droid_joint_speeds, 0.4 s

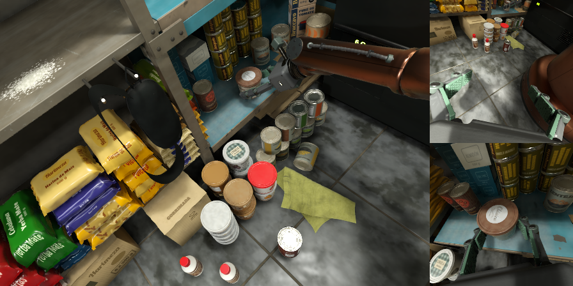R joints 7 32 48 58 79 -28 128, 385 -876 208, 66 -44 -61, -56 -83 0, 72. L joints 14 36 -21 123 70 -71 114, 444 82 318, -10 -76 -64, -99 14 -2, 138. Torso joints 28. Camera 407 -249 839, 14 -56 -82, -98 6 -21

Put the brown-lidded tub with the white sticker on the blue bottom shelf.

[0.05, 0.02, 0.02, -0.12, 0.10, 0.00, -0.16, 0.51, 0.00, 0.00, 0.00, 0.00, 0.00, 0.00, 0.00, 0.00, 0.000]
